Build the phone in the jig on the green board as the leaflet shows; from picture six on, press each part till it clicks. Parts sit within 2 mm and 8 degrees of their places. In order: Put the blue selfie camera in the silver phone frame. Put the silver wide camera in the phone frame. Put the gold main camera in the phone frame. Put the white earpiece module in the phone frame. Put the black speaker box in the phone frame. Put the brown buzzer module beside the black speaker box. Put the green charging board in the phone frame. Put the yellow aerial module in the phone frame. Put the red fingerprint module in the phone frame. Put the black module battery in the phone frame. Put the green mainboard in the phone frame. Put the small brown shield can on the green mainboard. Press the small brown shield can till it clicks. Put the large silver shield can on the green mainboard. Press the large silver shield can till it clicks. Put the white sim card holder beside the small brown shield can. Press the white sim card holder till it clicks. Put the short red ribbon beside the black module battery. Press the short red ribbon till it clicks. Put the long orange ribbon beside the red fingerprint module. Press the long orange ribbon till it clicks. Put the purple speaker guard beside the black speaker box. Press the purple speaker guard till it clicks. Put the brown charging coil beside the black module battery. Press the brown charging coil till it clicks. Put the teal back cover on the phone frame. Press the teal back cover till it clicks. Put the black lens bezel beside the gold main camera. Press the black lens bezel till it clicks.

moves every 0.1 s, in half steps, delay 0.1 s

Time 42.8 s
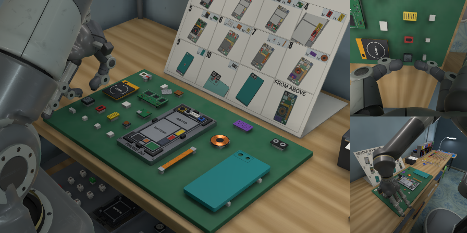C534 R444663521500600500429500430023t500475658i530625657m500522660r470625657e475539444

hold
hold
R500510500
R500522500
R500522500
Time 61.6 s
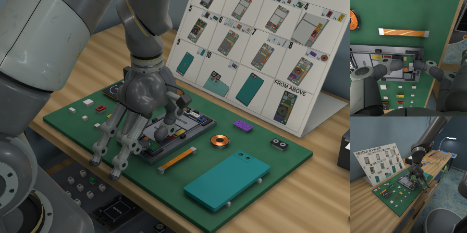C534 R483665474500600500429500430020t500477658i530620661m500520660r470619661e491522409

R475478536i500503498r500503497
R459486557i500502498r500503498
R447494571i500501499
R443498577
R443500575i500504496
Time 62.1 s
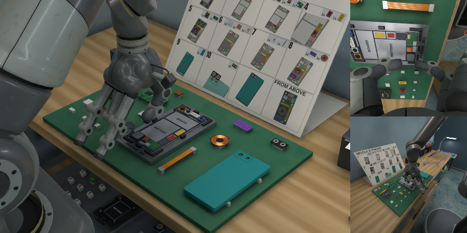C534 R475660485500600500429500430026t500474658i530622660m500523660r470624657e488523415

R449502569
R457502559
R467506544
R478512528
R488512514
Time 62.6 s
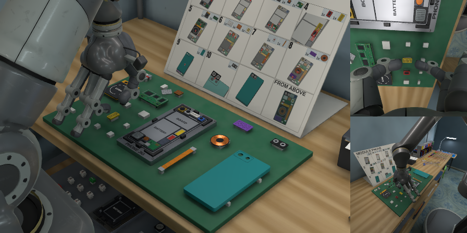C534 R462661503500600499429500430026t500474658i530622660m500523660r470624657e484530429

R496506506
hold
hold
R500510500
R500520500
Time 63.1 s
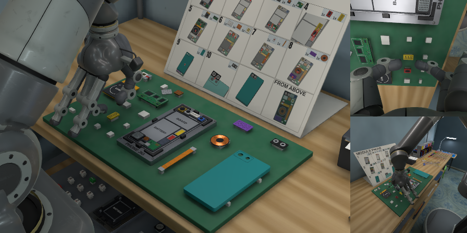C534 R460663505500600500429500430026t500474658i530622660m500523660r470624657e484531432

R500520500
R500514500
R500510498
R500508498
R500504500
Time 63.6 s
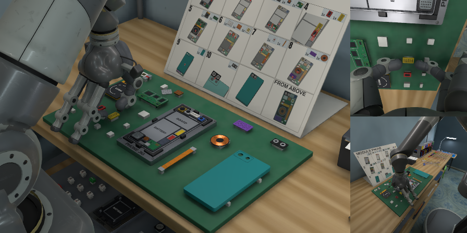C534 R460667505500600500429500430026t500474658i530622660m500523660r470624657e484534434

hold
Rt500504500i500503497m500496500
Rt500505500m500495500
Rt500505500m500495500
Rt500504500m500495500
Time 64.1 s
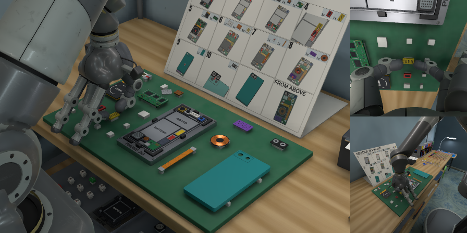C534 R460668505500600500429500430019t500477658i530621660m500520660r470624657e484534434

Rt500499500m500499499
Ri500502498m500498498r500498502
Ri500501499r500496503
Rt500501499i500501499m500498499
Rm500499500
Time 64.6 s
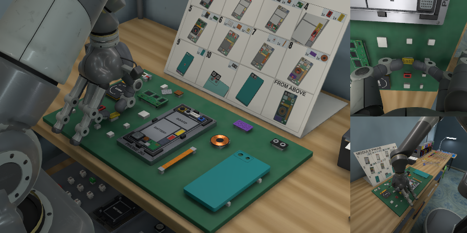C534 R460668505500600500429500430018t500476658i530620662m500518659r470621660e484534434

Ri500502498r500498502
Ri500502498r500498502
R500498500
R500488498
R504478498
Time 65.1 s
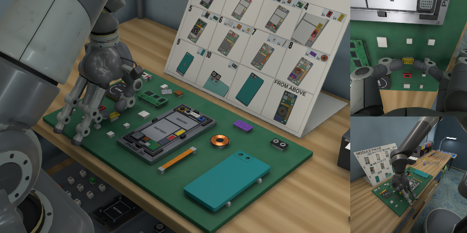C534 R460667505500600500429500430018t500477658i530617664m500519660r470619662e484534434

R520474490
R540476479
R560484469
R573492461
R583498457
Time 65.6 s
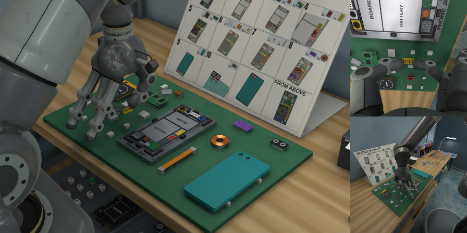C534 R470662499500600500429500430018t500477658i530617664m500519660r470619662e487530427

R587500455
R581500457
R571500463
R558504469
R546508477
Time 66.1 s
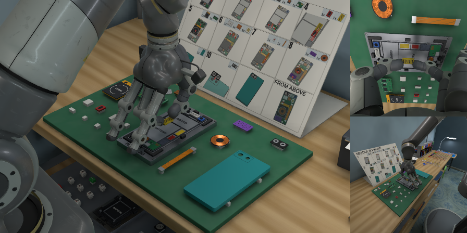C534 R492662488500600500429500430018t500477658i530617664m500519660r470619662e495527415

R528512486
R512516494
R504512498
hold
hold
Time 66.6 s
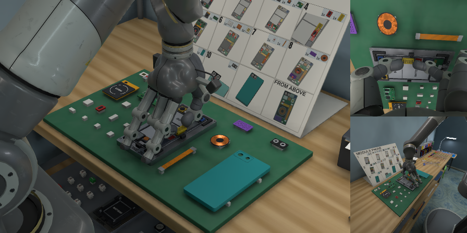C534 R497665486500600500429500430018t500477658i530617664m500519660r470619662e498529413

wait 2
R498502500
hold
R500504498
R500504498
R500504500
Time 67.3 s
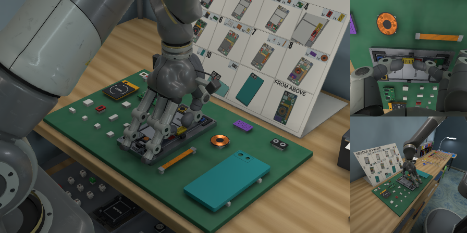C534 R497665485500600500429500430018t500477658i530617664m500519660r470619662e498529413

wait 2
Ri500503497m500499500
Ri500501499
Rt500499500i500501500m500501500
Rt500497500m500502500
hold
Rt500499500i500500501m500502500
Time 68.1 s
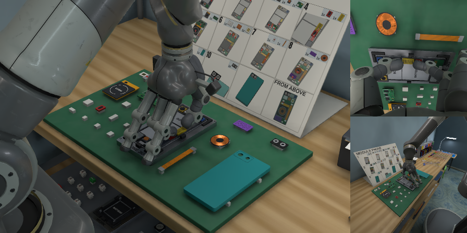C534 R497666485500600500429500430020t500476658i530615665m500519660r470619662e498529413

Ri500504497m500502500r500503498
R502494500i500504497
R502488500t500505500i500509492m500496500r500505495
Rt500506500
R500498498m500495500r500503497
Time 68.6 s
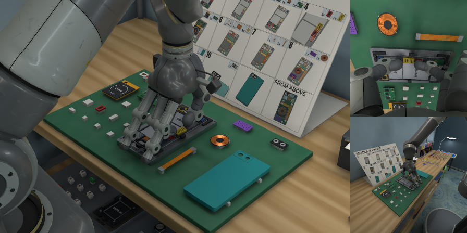C534 R497665486500600500429500430022t500476658i530620661m500521660r470622660e498529413

Rt500504500m500495500
Rt500503500m500495500
Rt500503500m500495500
Rt500504500m500495500
Rt500504500m500495500
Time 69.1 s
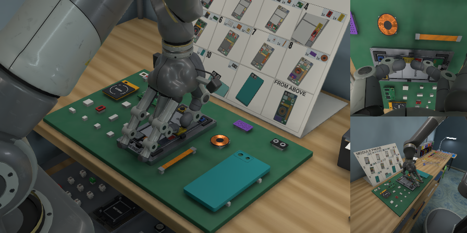C534 R497665485500600500429500430007t500482658i530625656m500512660r470625657e497528413

Rt500504500m500495500
Rt500504500
Rt500505500
R500502500t500505500
R500506500t500501499i500498502m500498499r500499501
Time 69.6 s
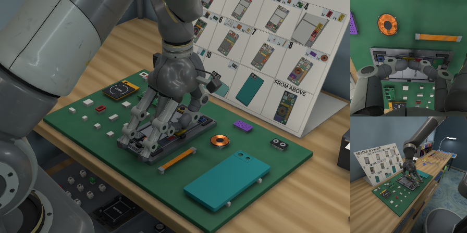C534 R497665485500600500429500430000t500487658i530625656m500508660r470625657e497528413

R500508500i500496503m500497499r500497503
R500510500t500500499i500495504r500495504
R500512500i500496504r500495504
R500514500i500497502
R500514500r500498502
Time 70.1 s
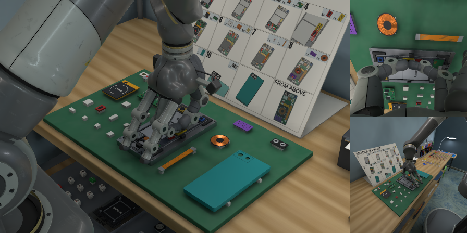C534 R497665485500600500429500430000t500488657i530621660m500508659r470620661e498529413

Ri500498501
hold
hold
R500502498i500501500
R500494498t500499501i500503498m500502501r500503497
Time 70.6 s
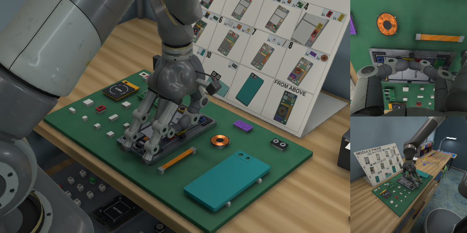C534 R497666486500600500429500430000t500488657i530618662m500507659r470618663e498529413

R498482500t500497500i500505496m500505500r500506495
R492474504500502500500t500497500i500505496m500505500r500506495
R478478512500516500500t500493500m500508500
R464486523500530500500
R456492529500540500500t500496500r500501499
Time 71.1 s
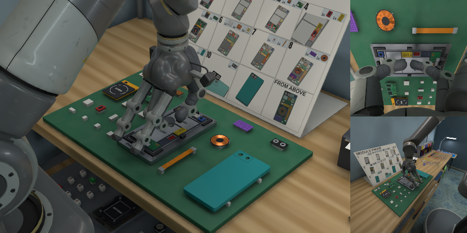C534 R494661487500600500423500436008t500483658i530625657m500514660r470624658e495527413

R454496529500550500500m500502500
R452498531500554500500
R450500533500554500500
R446500533500556500500
R446500531500556500500
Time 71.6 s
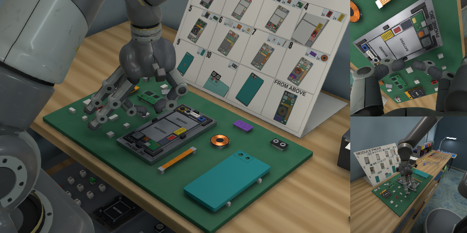C534 R481660496500600500402500480014t500480658i530625657m500517660r470625657e487526421

R446500531502554500500
R448500531502554500500
R448500531500556500500
R448500531500556502500e472506528
R452500529500554500500e472506524
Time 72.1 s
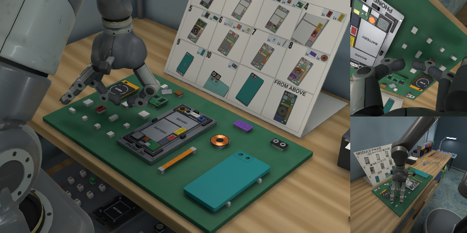C534 R466660505500600500406500533014t500480658i530625657m500517660r470625657e477526430

R456500527500552500500
R458500525500546500500
R462502525502538500500
R470510518502524500500
R480514510500510500500
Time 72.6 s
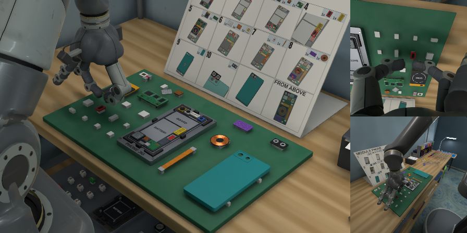C534 R455661512500600500428500569014t500480658i530625657m500517660r470625657e469528437

R492510504500504500500
hold
hold
hold
hold
R498512502
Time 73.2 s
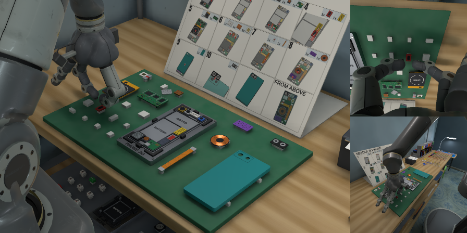C534 R453663513500600500430500572014t500480658i530625657m500517660r470625657e467529439

R498522502
R500522502
R500516500
R500510498
R500506500
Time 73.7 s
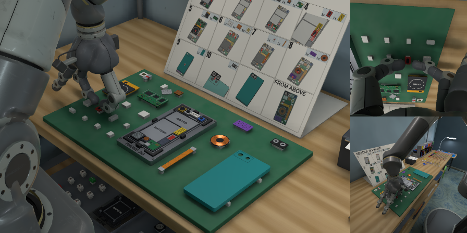C534 R453667513500600500430500572014t500480658i530625657m500517660r470625657e467531441

hold
hold
Rt500505500m500496500
Rt500506500m500495500
Rm500495500
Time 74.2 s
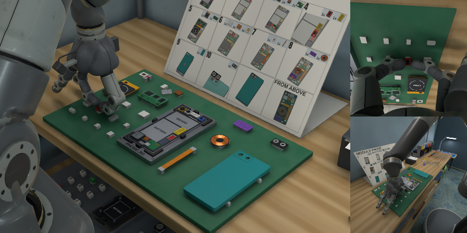C534 R453668513500600500430500572010t500482658i530625657m500516660r470625657e467532442

Rt500504500m500495500
Rt500499499m500498498r500499501
Ri500498502m500498498r500496503
Ri500497502r500495504
Rt500501499i500497502r500496504
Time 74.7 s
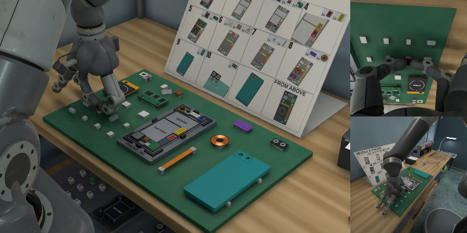C534 R453668513500600500430500572007t500483658i530624658m500513660r470622659e467532442

Ri500498501m500499500r500497502
Ri500497502
Rr500498501
R500498498i500498502
R500490498
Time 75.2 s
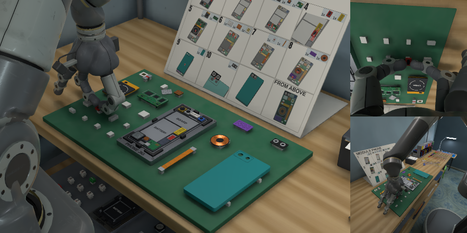C534 R453668513500600500430500572007t500483658i530619661m500514660r470618662e467532442

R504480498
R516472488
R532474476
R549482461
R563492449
